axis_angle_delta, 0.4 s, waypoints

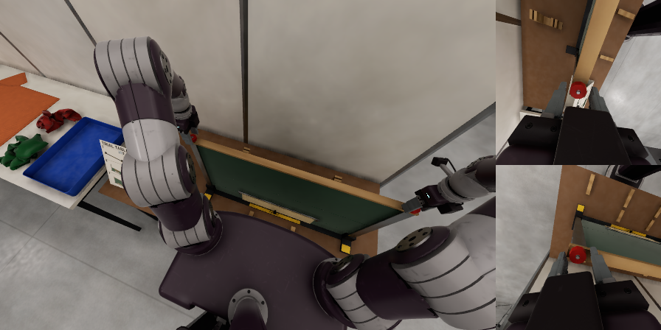R 371 -403 1239, -1 -1 -100, -45 90 0, 45. L 370 396 1240, 0 0 -100, -100 -10 0, 45. Base. Camera 5 24 1833, 47 18 -86, 35 -93 0

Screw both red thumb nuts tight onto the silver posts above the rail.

right position: -0.1 0.0 0.0; rotation: 0.01 0.00 1.00 50.7
left position: 0.0 0.0 -0.1; rotation: 0.00 0.00 1.00 50.6
base: 0.0 0.0 0.0
